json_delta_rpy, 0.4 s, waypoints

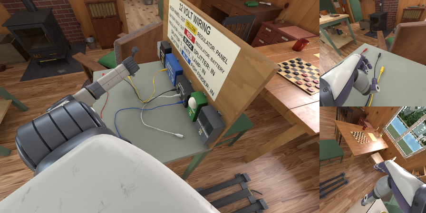R 428 -489 560, 0 0 -100, 100 0 0, 96, tips 15 -12 123, 21 106 124, 4 106 125, -13 107 122, -28 104 102. L 457 667 75, 46 20 -86, 40 -92 0, 18, tips 17 -24 107, 17 -70 107, 6 -44 74, -10 -40 66, -22 -39 60. Base. Head 44 52. Camera 104 52 617, 44 43 -79, 69 -72 0

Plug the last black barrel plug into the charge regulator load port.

{"right": {"position": {"x": 0.1, "y": 0.0, "z": -0.1}}, "left": {"position": {"x": 1.8, "y": 120.4, "z": -29.8}, "rotation": {"roll": 0.4, "pitch": -1.4, "yaw": 18.6}, "thumb": {"thumb_x": -0.1, "thumb_y": -0.2, "thumb_z": 0.0}, "index": {"index_x": -0.2, "index_y": -0.6, "index_z": 0.0}, "middle": {"middle_x": 0.2, "middle_y": 0.7, "middle_z": -0.4}, "little": {"little_x": 0.2, "little_y": 0.0, "little_z": 0.1}}}
